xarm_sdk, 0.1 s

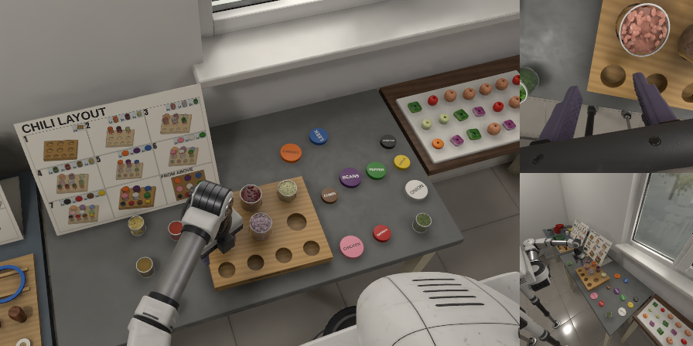R 575 148 113, 0 0 -100, 38 -93 0, 58. Base. Camera 109 241 1165, 50 -20 -84, -33 -94 3
arm.set_servo_cartesian([574.8, 147.5, 113.1, 180.0, -0.1, 22.1])
arm.set_gripper_position(444)
base.move(0.0, 0.0, 0.0)

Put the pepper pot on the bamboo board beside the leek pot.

arm.set_servo_cartesian([552.7, 199.5, 103.1, 180.0, -0.1, 22.1])
base.move(-0.1, 0.2, 0.0)
